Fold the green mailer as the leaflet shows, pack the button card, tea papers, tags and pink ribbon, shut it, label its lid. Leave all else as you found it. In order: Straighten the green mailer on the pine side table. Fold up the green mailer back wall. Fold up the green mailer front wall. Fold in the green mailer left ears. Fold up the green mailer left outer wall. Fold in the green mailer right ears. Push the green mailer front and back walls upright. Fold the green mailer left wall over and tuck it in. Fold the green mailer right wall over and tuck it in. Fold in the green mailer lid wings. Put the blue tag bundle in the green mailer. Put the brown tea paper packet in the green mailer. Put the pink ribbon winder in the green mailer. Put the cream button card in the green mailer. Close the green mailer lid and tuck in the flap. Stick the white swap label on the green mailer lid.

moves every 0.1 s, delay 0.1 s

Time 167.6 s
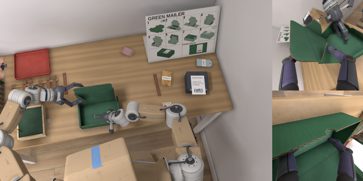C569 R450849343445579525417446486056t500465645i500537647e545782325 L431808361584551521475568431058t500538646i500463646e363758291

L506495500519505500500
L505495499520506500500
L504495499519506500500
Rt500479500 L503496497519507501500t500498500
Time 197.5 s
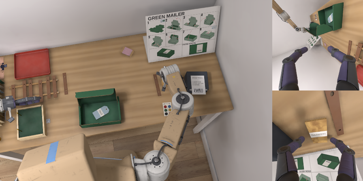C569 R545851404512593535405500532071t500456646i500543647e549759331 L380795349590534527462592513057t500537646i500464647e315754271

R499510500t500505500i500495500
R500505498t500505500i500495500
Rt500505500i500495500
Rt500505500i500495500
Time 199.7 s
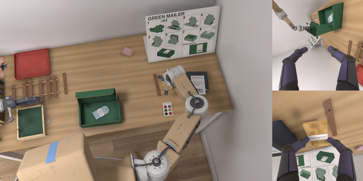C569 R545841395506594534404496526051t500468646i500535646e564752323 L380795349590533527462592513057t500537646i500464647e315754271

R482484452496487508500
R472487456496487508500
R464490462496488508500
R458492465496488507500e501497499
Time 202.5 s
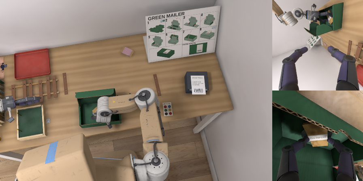C569 R449851349480593532415500447051t500468646i500535646e512763337 L380795349590534527462592513057t500537646i500464647e315754271

Rt500507499i500489499
Rt500502500i500496500
Rt500499500i500501500
Rt500497500i500503500
Rt500495500i500505500
Rt500487499i500511500
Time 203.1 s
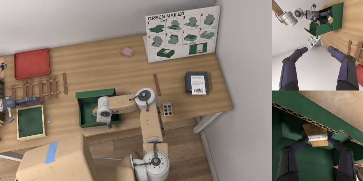C569 R449851349480593532415500447055t500465646i500537646e512763337 L380796349590533527462592513057t500537646i500464647e315754272

Rt500486499i500513500
Rt500492500i500513500
Rt500499500i500503500
Rt500502500i500497500
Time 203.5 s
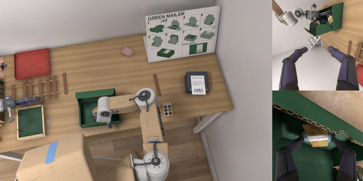C569 R449851349480593532415500447081t500452646i500550646e512763336 L380796349590533527462592513057t500537646i500464647e315754272

Rt500502500i500495500
hold
hold
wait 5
R501495499
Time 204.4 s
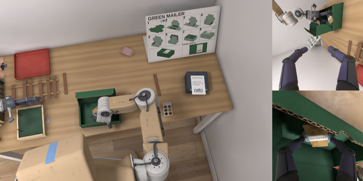C569 R450851349480593532415500447074t500455646i500545646e512763336 L380796349590533527462592513057t500537646i500464647e315754271

R501479498
R502461495499501501500
R507454489496503504500
R512459484492504507500e524477506
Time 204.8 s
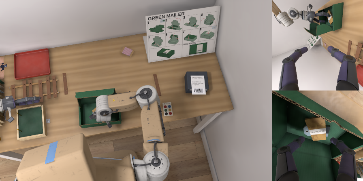C569 R450844348480593532415499447074t500455646i500545646e513759338 L380796349590533527462592513057t500537646i500464647e315754271

R519470482489506509500
R526480483487507510500
R536488488487506510500
R546492494487506510500
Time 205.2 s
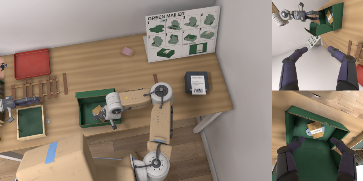C569 R456831341471593521412483455074t500455646i500545646e527753339 L380795349590533527462592513057t500537646i500464647e315754272

R551495500489506509500
R551496505491505508500
R547498514495503505500
R544501523499501502500
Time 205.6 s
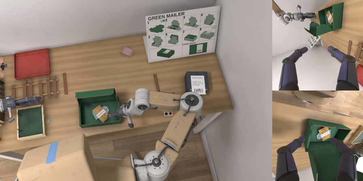C569 R478828341459591509413464467074t500455646i500545646e556753328 L380795349590534527462592513057t500537646i500464647e315754271

R539503530503499499500
R535503534506498497500
R534503535507498496500e508494494
R534503535508499496500e507493495
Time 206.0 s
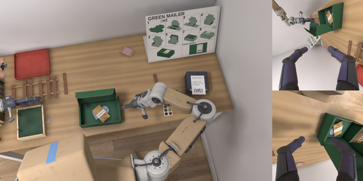C569 R494830354460591513413467464074t500455646i500545646e567752320 L380795349590534527462592513057t500537646i500464647e315754272

R534503536508499496500
R534504536508499496500
R534504536508498496500
R533504535508498496500
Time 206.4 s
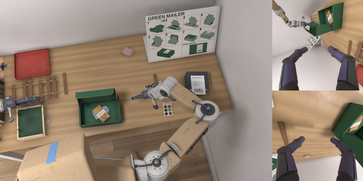C569 R508832369465591522412475459074t500455646i500545646e570750318 L380795349590534527462592513057t500537646i500464647e315754271

R533503535507498496500
R531503533507499496500
R520501521
R507499507
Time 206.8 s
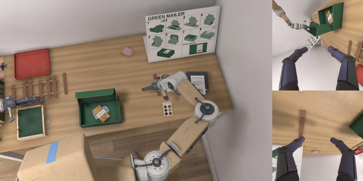C569 R522834384469590529412484455074t500455646i500545646e569750318 L380795349590534527462592513057t500537646i500464647e315754271

R501498500
hold
R500499498501500500500 B500500501
B504500510
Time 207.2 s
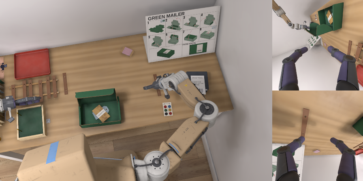C569 R522834385469590530412484455074t500455646i500545646e569750318 L380795349590534527462592513057t500537646i500464647e315754271

B510499526
B517498543
R498499501 B523497556
B526497565
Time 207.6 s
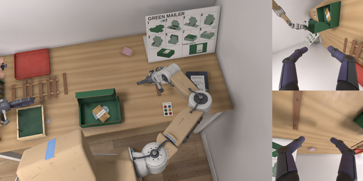C569 R513834392467590528415485449074t500455646i500545646e564751330 L373795348588534533461592510057t500537646i500464647e313754266

B527497568
B524497561
B521497552
B514498535
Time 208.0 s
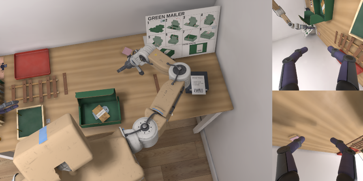C569 R484834413462590521426485434074t500455646i500545646e546751360 L355796343580534549460592502057t500537646i500464647e311754251

B507499518
hold
hold
hold
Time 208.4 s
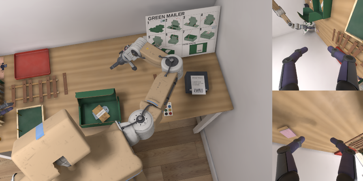C569 R473834418461590519430485430074t500455646i500545646e539750369 L349795340577534554460592500057t500537646i500464647e311754245

hold
hold
hold
hold
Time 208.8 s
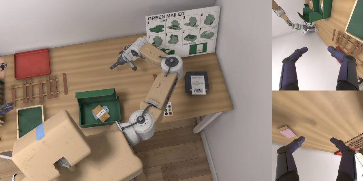C569 R473834418461590519430485430074t500455646i500545646e539751370 L349796341577534554460592500057t500537646i500464647e311754246

R509500516505499501500t500502500i500496500
R517503535510499503500
R522504545512499503500t500503500i500497500
R521504543512499503500t500503500i500496500
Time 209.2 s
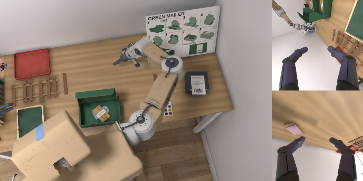C569 R478835427459587526431489428069t500456646i500542646e539751369 L349795340577534554460592500057t500537646i500464647e311754246

R521508542512499503500t500507500i500490500
R520514539512499503500t500500501i500501500
R515527530509499502500t500498500i500503500
R509535518506500501500
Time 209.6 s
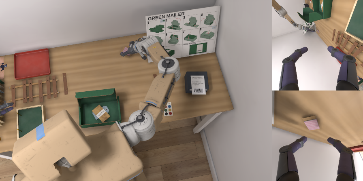C569 R486840445455581538433498426062t500460646i500538647e536756370 L349795340577534554460592500057t500537646i500464647e311754246

R504526507
hold
R501500498
hold
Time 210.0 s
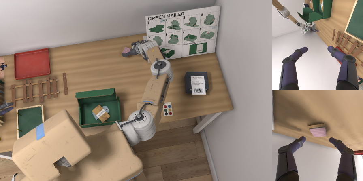C569 R488848448454579541433500426067t500458646i500541646e529764370 L349795341577534554460592500057t500537646i500464647e311754246

R499500499501499500500t500505500i500495500
R496506501500495500500
R495511503500492500500t500505500i500495500
R495512502500494500500t500505500i500495500
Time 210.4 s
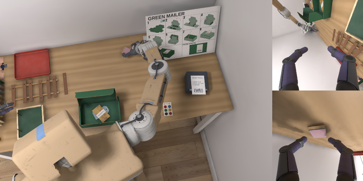C569 R487850449453579540435500424061t500461646i500538646e526765371 L349795340577534554460592500057t500537646i500464647e311754246

R498510499t500505500i500495500
R500505498t500505500i500495500
Rt500505500i500495500
Rt500505500
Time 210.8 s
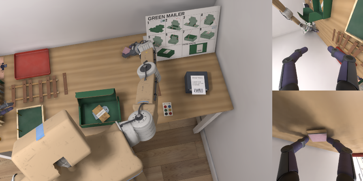C569 R486854450451579537440500420050t500467646i500534646e515771371 L349795340577534554460592500057t500537646i500464647e311754246

Rt500505500i500495500
Rt500505500i500495500
Rt500501500i500498500
R500500497500500500500t500504499i500493499
Rt500507498i500488497
Rt500509498i500486497
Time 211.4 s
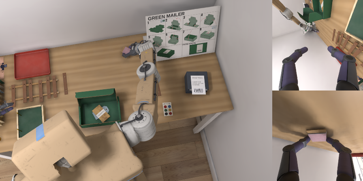C569 R486854450451579537440500420045t500471646i500532647e514771371 L349795340577534554460592500057t500537646i500464647e311754246

hold
Rt500509498i500487498
hold
R501498496t500509498
R501489496
R500477496
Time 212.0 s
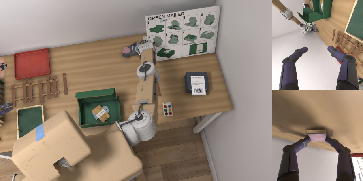C569 R486854450451579537440500420041t500472646i500529646e515771371 L349795340577534554460592500057t500537646i500464647e311754246

R498470490498501500500t500509498i500487497
R495470480496501500500
R491476466492502500500
R487481455489502499500
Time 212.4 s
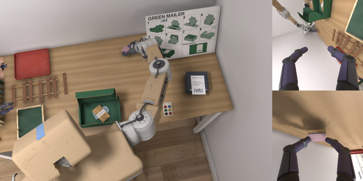C569 R485845446452580536438498421040t500473646i500530646e529762371 L349795340577534554460592500057t500537646i500464647e311754246

R485483450487502499500
R485484449486503500500e515485496
R484485449486503500500
R484486448486503499500
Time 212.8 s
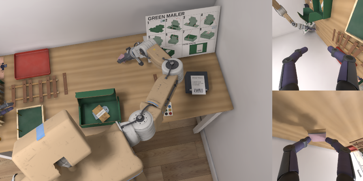C569 R479838428454585525435487425040t500473646i500530646e541755368 L349795340577534554460592500057t500537646i500464647e311754246

R485486449486503499500
R486486452487503500500
R491490468491502500500
hold
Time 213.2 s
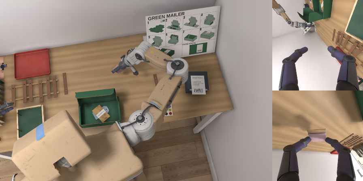C569 R473833407455589512431474432040t500473646i500530646e545751366 L349795340577534554460592500057t500537646i500464647e311754246

R499499497
hold
hold
hold
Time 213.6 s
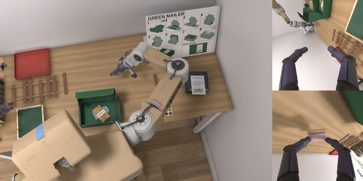C569 R472832404455589509431472433040t500473646i500530646e544751366 L349795341577534554460592500057t500537646i500464647e311754246

B497501496
B490502483
B480505465
B470508449
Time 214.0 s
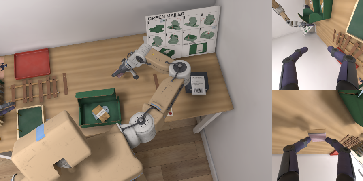C569 R475832403456589509430472435040t500473646i500530646e547751363 L351796341578534553460592501057t500537646i500464647e311754247

B463510438
B460510434
B461510434
B467508443
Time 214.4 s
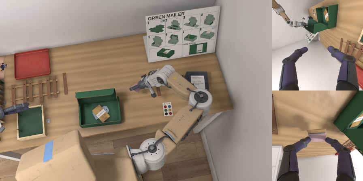C569 R504832378458589518419472449040t500473646i500530646e565751331 L370795341587534537461592509057t500537646i500464647e313754255

B475506458
B485504475
hold
hold
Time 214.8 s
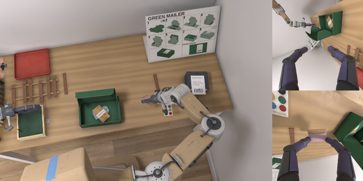C569 R517832362460589522414472458040t500473646i500530646e574751305 L381795339590534528462592513057t500537646i500464647e315754262

hold
hold
hold
hold
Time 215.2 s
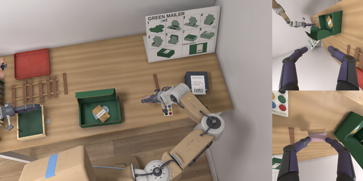C569 R517832363460589522414472458040t500473646i500530646e574751305 L380795340590534528462592512057t500537646i500464647e315754262

hold
hold
hold
hold
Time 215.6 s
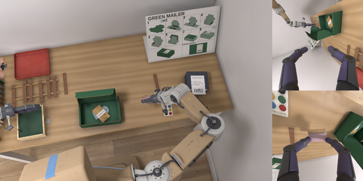C569 R517832363460589522414472458040t500473646i500530646e574751305 L380795340590534528462592512057t500537646i500464647e315754262

R482496487497501501500
R464494475494502502500
R454494469493502502500
R454494470493502502500
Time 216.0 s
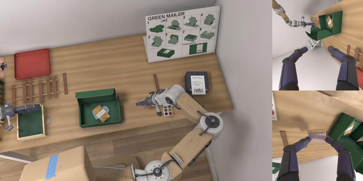C569 R510831358459589519414469460040t500473646i500530646e573752306 L380795340590534528462592512057t500537646i500464647e315754262

R454493470492502502500
R455493470492503502500
R454494473495503501500e473504521
R451496477499503499500e466505524
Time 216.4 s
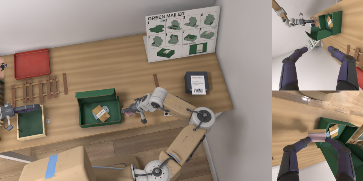C569 R488829345457590510413462468040t500473646i500530646e566754312 L380795340590534528462592512057t500537646i500464647e315754262

R447498484504503496500e452505529
R446501490509503493500e438504531
R447503496513503491500
R450505500515503490500
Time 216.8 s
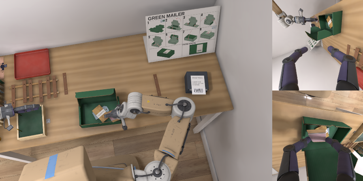C569 R469829340463591516410469469040t500473646i500530646e548756324 L380795340590534528462592512057t500537646i500464647e315754262

R461508507516504490500e424493513
R472513512516504490500e432491505
R483523517515503491500e447500498
R489533517512503492500
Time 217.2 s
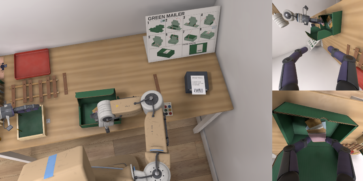C569 R451834344479589540405492469040t500473646i500530646e517754330 L380796340590534528462592512057t500537646i500464647e315754262

R496535511508502495500
R501528504
R503516501
R503505500
